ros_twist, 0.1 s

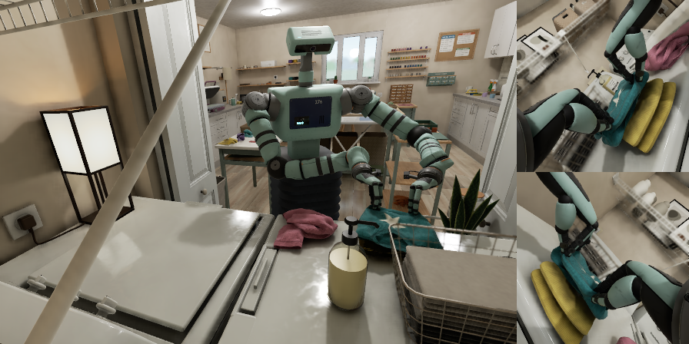R 524 65 79, 52 -11 -85, 85 -8 52, 0, tips 13 33 105, 17 45 106, 4 46 105. L 570 153 78, 37 -37 -85, -49 70 -52, 0, tips 10 -37 105, 19 -40 105, 3 -49 105. Base. Camera 1159 -363 470, -93 10 -35, 13 99 -6

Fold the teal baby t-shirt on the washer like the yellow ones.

right_twist: {linear: {x: 0.000, y: 0.000, z: 0.000}, angular: {x: 0.00, y: 0.00, z: 0.00}}
right_gripper: {position: 0.000}
right_thumb: {thumb_x: 0.000, thumb_y: 0.000, thumb_z: 0.000}
right_index: {index_x: 0.000, index_y: 0.000, index_z: 0.000}
right_middle: {middle_x: 0.000, middle_y: 0.000, middle_z: 0.000}
left_twist: {linear: {x: 0.004, y: -0.001, z: -0.005}, angular: {x: 0.00, y: 0.00, z: 0.00}}
left_gripper: {position: 0.000}
left_thumb: {thumb_x: 0.000, thumb_y: 0.000, thumb_z: 0.000}
left_index: {index_x: 0.000, index_y: 0.000, index_z: 0.000}
left_middle: {middle_x: 0.000, middle_y: 0.000, middle_z: 0.000}
cmd_vel: {linear: {x: 0.000, y: 0.000}, angular: {z: 0.00}}
